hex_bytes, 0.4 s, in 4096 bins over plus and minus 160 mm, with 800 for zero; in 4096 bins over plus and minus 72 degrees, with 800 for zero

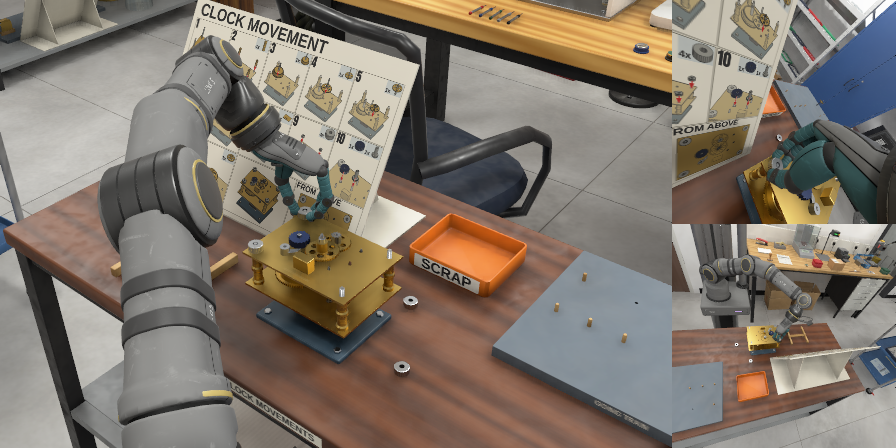R -46 583 871, 0 100 0, 97 0 -25, 11, tips 13 27 104, 20 51 105, 5 50 105. Base. Camera 702, 0 57 82, 100 1 0

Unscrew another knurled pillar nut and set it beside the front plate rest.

7FD80A8078007F1353FFF800800800800800800800800800800800800
